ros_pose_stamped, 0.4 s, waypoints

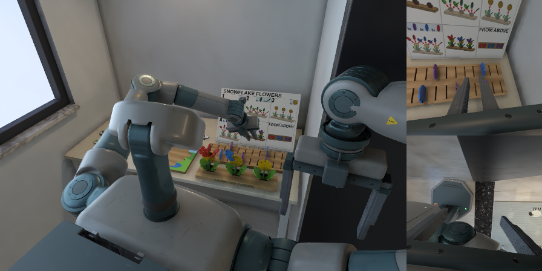R 185 -278 421, 0 0 -100, 0 -100 0, 128. L 788 40 166, 60 -12 -79, 14 -96 26, 23. Base. Camera -216 -247 845, 74 40 -54, 44 -89 -5
right_pose: {position: {x: 0.1854, y: -0.2778, z: 0.4210}, orientation: {x: 1.000, y: 0.000, z: -0.001, w: 0.000}}
right_gripper: {position: 0.1280}
left_pose: {position: {x: 0.7883, y: 0.0395, z: 0.1659}, orientation: {x: 0.941, y: 0.108, z: 0.305, w: 0.101}}
left_gripper: {position: 0.0227}
base: {forward: 0.0000, left: 0.0000, turn_left: 0.000}

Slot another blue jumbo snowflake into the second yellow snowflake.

right_pose: {position: {x: 0.1854, y: -0.2782, z: 0.4208}, orientation: {x: 1.000, y: 0.000, z: -0.002, w: 0.000}}
left_pose: {position: {x: 0.8575, y: -0.0200, z: 0.1004}, orientation: {x: 0.951, y: 0.070, z: 0.300, w: -0.023}}
left_gripper: {position: 0.0223}
base: {forward: 0.0001, left: -0.0001, turn_left: 0.000}
